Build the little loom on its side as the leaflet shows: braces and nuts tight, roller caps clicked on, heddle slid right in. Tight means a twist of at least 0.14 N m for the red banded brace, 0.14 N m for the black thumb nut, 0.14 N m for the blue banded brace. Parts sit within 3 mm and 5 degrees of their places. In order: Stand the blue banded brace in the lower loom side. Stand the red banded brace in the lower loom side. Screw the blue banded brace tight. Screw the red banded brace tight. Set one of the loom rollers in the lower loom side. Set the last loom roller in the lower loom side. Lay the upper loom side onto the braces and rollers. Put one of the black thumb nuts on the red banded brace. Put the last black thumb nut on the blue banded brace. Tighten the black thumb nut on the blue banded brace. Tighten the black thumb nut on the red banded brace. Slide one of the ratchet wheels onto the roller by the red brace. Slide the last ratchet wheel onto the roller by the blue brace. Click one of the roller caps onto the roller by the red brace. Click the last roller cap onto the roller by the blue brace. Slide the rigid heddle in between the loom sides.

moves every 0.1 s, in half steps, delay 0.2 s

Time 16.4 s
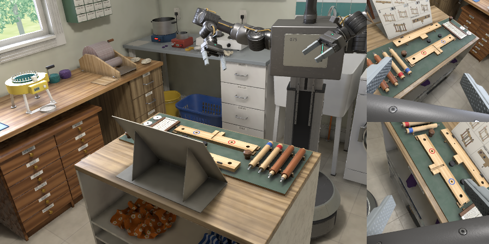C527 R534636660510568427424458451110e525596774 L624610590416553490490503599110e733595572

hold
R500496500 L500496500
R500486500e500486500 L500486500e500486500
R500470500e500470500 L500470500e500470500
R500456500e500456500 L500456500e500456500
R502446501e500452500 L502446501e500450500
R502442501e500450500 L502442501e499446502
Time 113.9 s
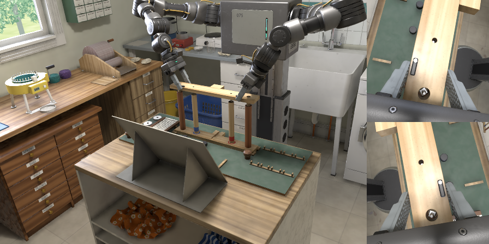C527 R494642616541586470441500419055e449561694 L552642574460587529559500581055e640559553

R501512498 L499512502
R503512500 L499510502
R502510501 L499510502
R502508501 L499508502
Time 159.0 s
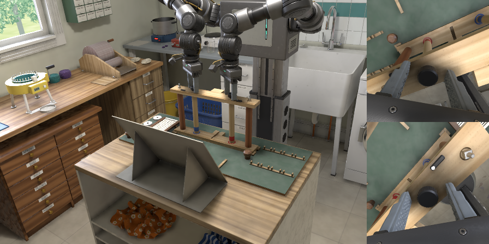C527 R504644609500600500456500590056e481542658 L542643581500600500460500592056e597549567

R503500500500378500500e496506499 L506502499500378500500
R504500498500380500500 L506502499501380498500e501504498
R501500498500378500500e494508501 L503500500500378500500
R500498500500380500500 L500498500500380500500e499498502
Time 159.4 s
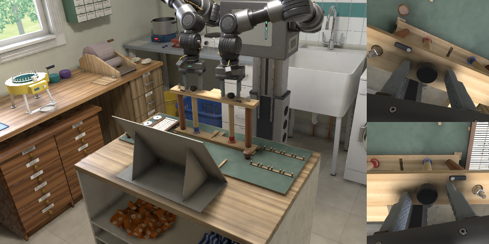C527 R504643609500600500404500529056e482540658 L542643581500600500406500533056e598553565

R498500503500378500500e494504501 L499500502500378500500e498494503
R499500502500378500500 L498500503500378500500
R502500501500378500500e500502500 L499500502500378500500e498504499
R501498498500378500500e497504500 L500500500500378500500e499498502
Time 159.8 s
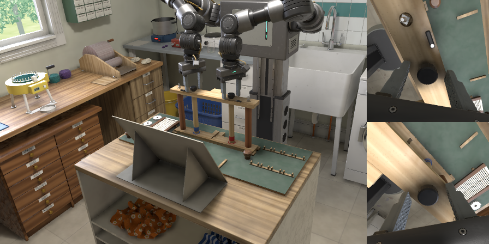C527 R504643609499600500414500450056e482540658 L542643581500600500411500454056e598553566

R500500500500378500500 L501498498500378500500
R500500500501378498500e498502499 L500498500500378500500e500496503
R499500502500380500500 L500500500502380501500e502496501
R500500500500386500500 L500500500500386500500
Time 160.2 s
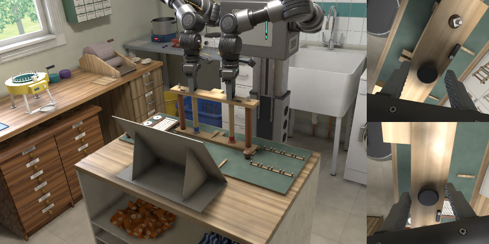C527 R504643609500600500479500402056e482540658 L542643581500600500475500403056e598553566

R500500500500424500500 L502500501500424500500
R502500501502466501500 L503500500500466500500
hold
R503498500500500500460 L506502499501500498460
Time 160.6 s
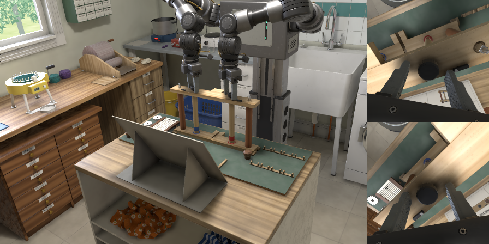C527 R504644609500600500541500409056e483539658 L542643581500600499537500407056e598553566

R503498500500502500460 L507502500501500498460
R503498500500500500460 L506502499501500498460
R501500498500500500500 L503500500500500500460
R500500500500500500460 L499500502500502500468
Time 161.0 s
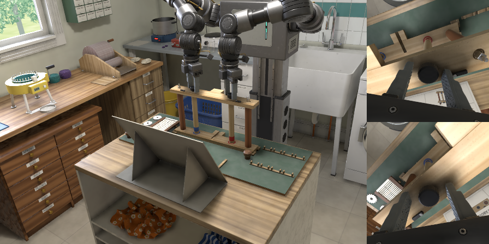C527 R504643609500600500542500409049e484539658 L542643581500600500538500408039e598554565

R499500502500500500470
R499500502500508500500 L500500500500508500500
R499500502500546500500 L500500500500546500500
R499500502500588500500 L500500500500588500500e499482509
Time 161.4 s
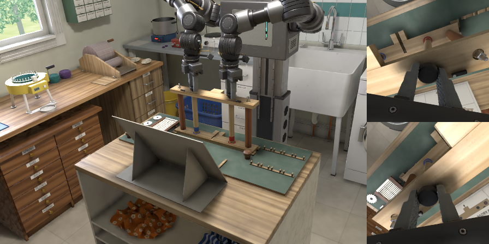C527 R504643609500600500542500409029e484539658 L542643581500600500538500407028e598554565

R499500502500614500500 L500500500500614500500
R499500502500620500500 L500500500500618500500
R499500502500622500500 L500500500500622500500e496476512
R497500500500620500500 L500500500500620500500
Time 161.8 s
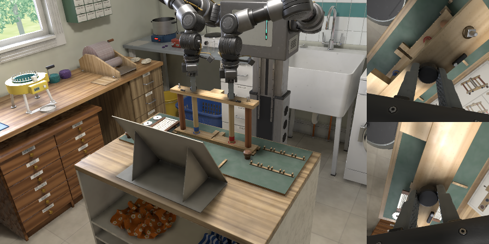C527 R504643609500600500485500401029e481541658 L542643581500600500480500402028e598551567

R499500502500622500500 L500500500500622500500
R499502502500622500500 L500500500500620500500
R499502502500620500500 L500500500500620500500e497476515
R499502502500620500500 L500500500500620500500
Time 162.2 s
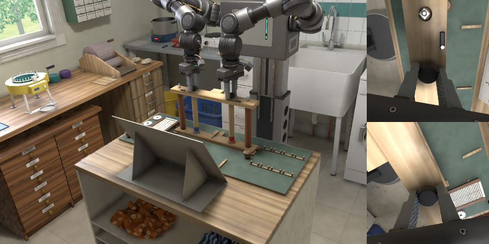C527 R504643609500600500417500444029e478546658 L542643581500600500415500447028e597547569

R500502503500622500500 L500500500500622500500
R500502503500622500500e491516499 L500500500500622500500e493478517
R500502503500622500500 L500500500500622500500
R500502503500620500500 L500500500499622502500e497492508
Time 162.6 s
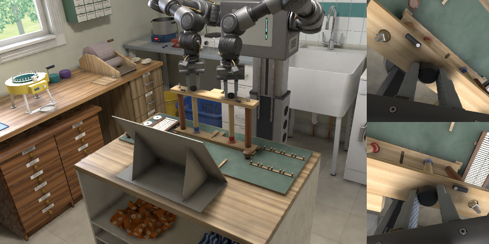C527 R504643609500600500402500521029e475551658 L542643581500600500403500526028e596543571

R500502503500620500500e501502498 L500500500499620502500
R502502501502620501500 L498500499500620500500e500502500
R502502501502620501500e504496498 L498500499500620500500
R502502501500622500500e504498498 L500500500500622500500e500502500
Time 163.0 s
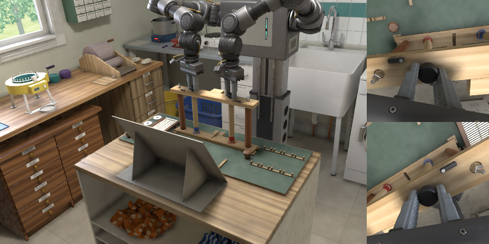C527 R504643609500600500449500586029e473553658 L542643581500600500453500588028e596540573

R502502501500622500500 L500500500499622502500e501504496
R503502500500624500500e501500498 L500500500500624500500
R500502500500624500500e500502500 L500502500500624500500e500504497
R502502501500624500500 L499502502500624500500
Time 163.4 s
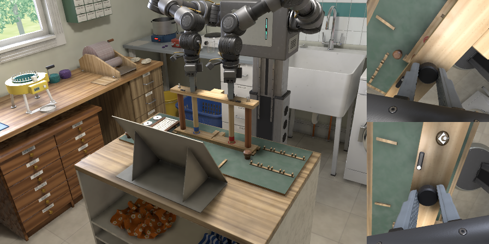C527 R504644609500600500527500596029e474553658 L542643581500600500530500595028e596540573

R500502500500624500500e500500500 L500502500500626500500e502504497
R500502500500624500500e500498500 L500500500500626500500
R499502502498624499500 L500500500500622500500e498496503
R502502501498616499500 L500500500500616500500
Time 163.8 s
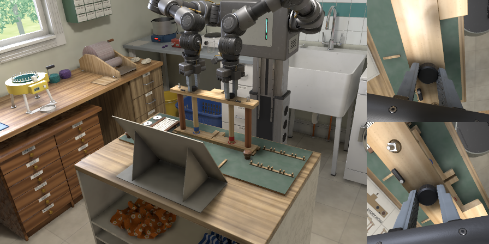C527 R504644609499600500588501547030e474553658 L542644581500600500591500542028e595540574

R500500500500578500500 L500500500500582500500
R500500500500540500500 L500500500500540500500
hold
hold
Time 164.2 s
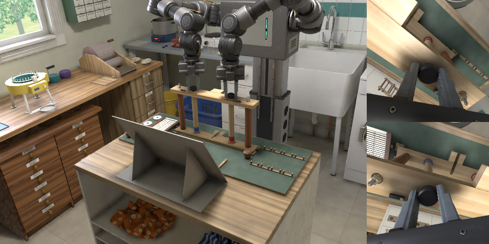C527 R504644609500600500599500487028e473555658 L542644581500600500598500481029e595539575

L500500500
R500500500500504500528 L500500500500502500527
hold
hold
hold
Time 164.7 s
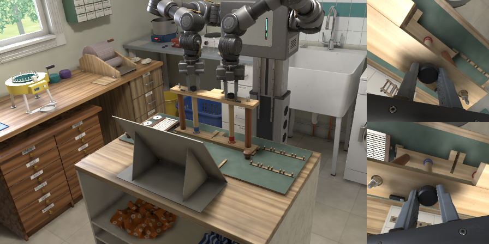C527 R504644609500600500599500485029e473555658 L542644581500600500598500480031e595539575

R500500500
hold
R500500500500478500500 L499500502500478500500
R500500500500438500500e507484500 L500500500500436500500
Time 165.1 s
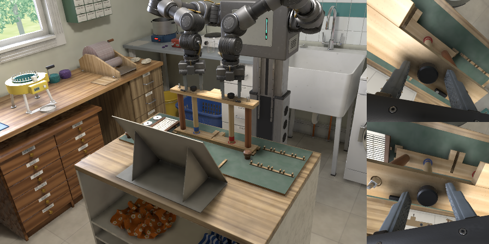C527 R504644609500600500599500483056e473555658 L542644581500600500598500479056e595539575

R500500500500404500500 L500500500500402500500
R500500500500390500500 L500500500500388500500
R500500500500388500500 L500500500500388500500
R500500500500388500500e513476499 L500500500500386500500e504518488
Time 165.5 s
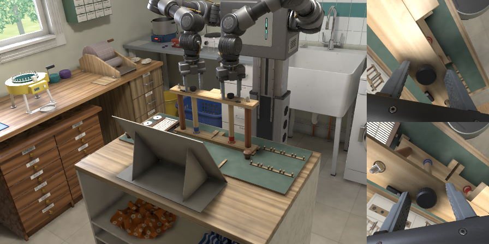C527 R504644609500600500596500527056e474553658 L542644581500600500597500524056e596541573

R500500500500388500500 L500500500500386500500
R500498500500388500500 L500500500500386500500
R502498501500388500500 L502500501500388500500
R500500500500388500500e516478499 L500500500500388500500
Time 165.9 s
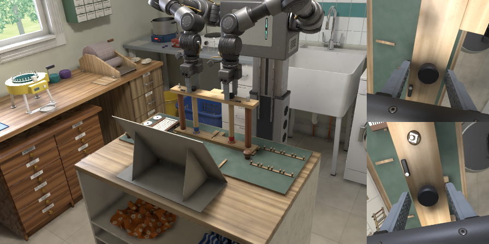C527 R504644609500600500551500586056e476549658 L542644581500600500552500585056e596544570

R500496500500408500500 L500496500500408500500
R500486500500444500500 L500488500500444500500
R498470503499468502500 L503476500500470500500
R494458508499470502500 L506460499499474502500e514472505
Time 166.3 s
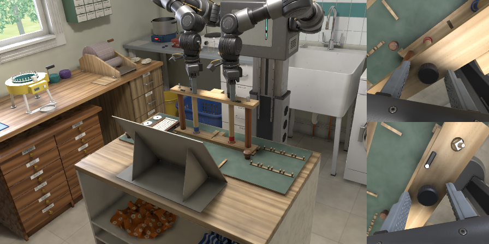C527 R504643609500600500485500599056e478545658 L542643581500600500487500599056e598549568

R483456520496466502504 L519456491498474503500
R467466538495462504500 L537462480496476509500
R450480555491462506500 L559480463495482514500
R438492566490462507500 L577492452492488519500
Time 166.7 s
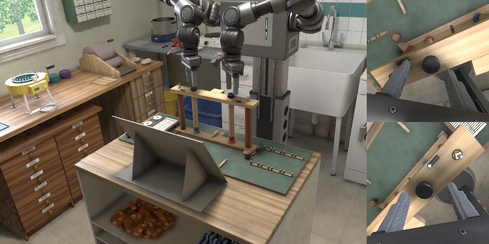C527 R502636611499600498464501593060e478539662 L545636579498600499469500595056e601545568

R433498572488462506500e443488592 L587506444490492520500
R432502574488462506500 L590514444490494520500
R436508575487462508500e440514600 L587524447492494521500
R440520570487462508500e434540598 L586532449489494522500e632540474
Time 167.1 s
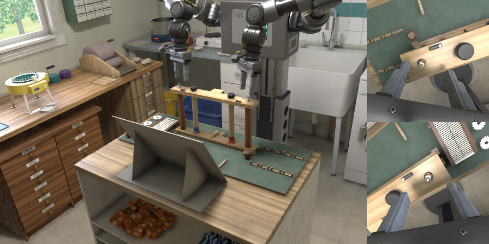C527 R490634624496599490441506580060e468536677 L559635570486599493462501592056e621544560

R443536562489462509500e430564593 L584542449489494522500e632550482
R447550556490462507500e435578586 L582544448490494520500
R452564549490460507500 L582548448492492521500
R457574546487460508500e452592584 L583548447490492520500
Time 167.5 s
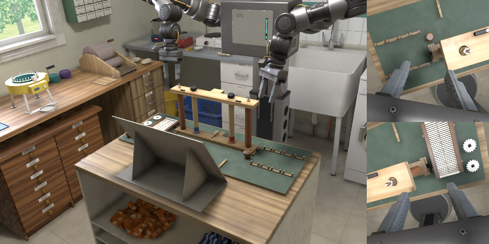C527 R478639637495598480421508561060e455542696 L576642560472595486458501591056e647552555

R460580545487462508500e456600592 L584548449489494522500
R462582546487462508500 L578544453490494520500
R459584547487462508500 L565536461493494517500
R459582547487462508500e489590601 L544524473493496513500
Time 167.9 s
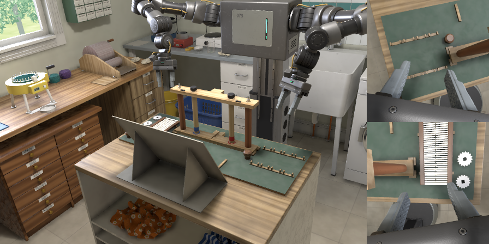C527 R469654646497596471408508538060e445560713 L592651550460589478454500589056e674567557

R457582546487462508500e497586599 L525514483
R457582546487460508500e505572592
R458582544487460508500e510554579
R462578542485462507500e514548567 Le498500499
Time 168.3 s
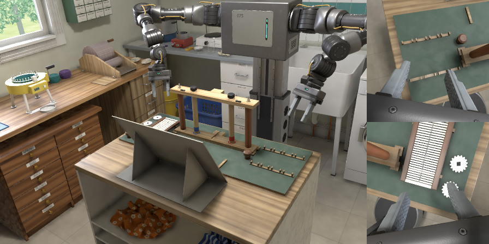C527 R461670655500593463401505512060e442578732 L601656545454585474452500587056e691577564

R471564536488470506500e513540554
R478544526492478504500e510532537
R487526515495486504500e506518519
hold
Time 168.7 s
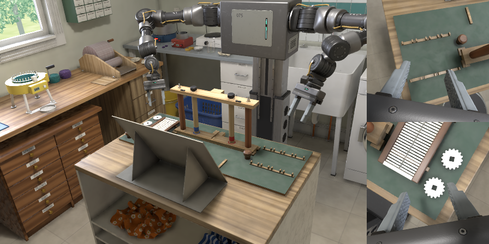C527 R455684663506590456401501489060e445587745 L600656545454585474452500588056e691577564

R500502500
hold
hold
hold
hold
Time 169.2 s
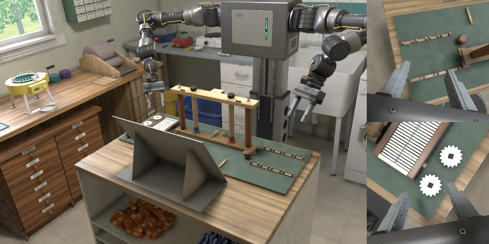C527 R453687664507589455401499484060e445590747 L600656545454585474452500587056e691577564

hold
L500500503
hold
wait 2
R499522494500498500500
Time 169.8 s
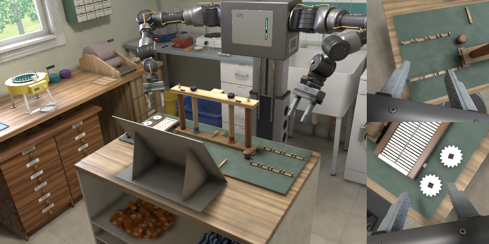C527 R453686664507589455401499484060e445590747 L600656545454585474452500587056e691577564

R499544487501496498500
R499556484501494498500
R499552484
R501546488
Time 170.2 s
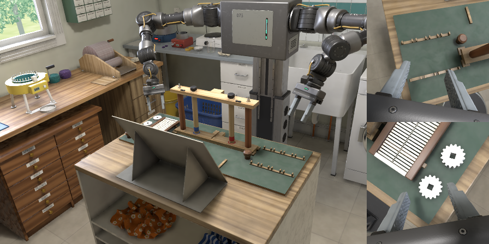C527 R453692663508589456402500483060e445591744 L600656545454585474452500587056e691577564

R501538491
R501524496
hold
hold
